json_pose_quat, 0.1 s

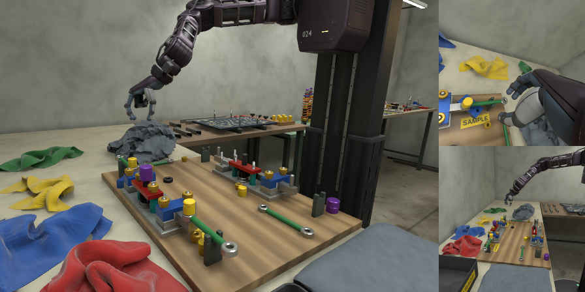R 603 -198 203, 8 6 -100, 76 -65 2, 33, tips 13 16 105, 20 62 105, 5 62 106, -8 33 56, -17 33 50. Base. Camera 879 545 319, -58 -78 -25, -81 59 3
{"arm": {"position": [0.603, -0.198, 0.203], "rotation": [0.009, -0.907, -0.418, -0.047], "gripper": 0.033, "thumb": [0.013, 0.016, 0.105], "index": [0.020, 0.062, 0.105], "middle": [0.005, 0.062, 0.106], "ring": [-0.008, 0.033, 0.056], "little": [-0.017, 0.033, 0.050]}, "base": [0.000, 0.000, 0.000]}

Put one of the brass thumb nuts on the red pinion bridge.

{"arm": {"position": [0.592, -0.219, 0.203], "rotation": [0.001, -0.922, -0.386, -0.007], "index": [0.020, 0.063, 0.106], "ring": [-0.008, 0.034, 0.055], "little": [-0.017, 0.032, 0.050]}}
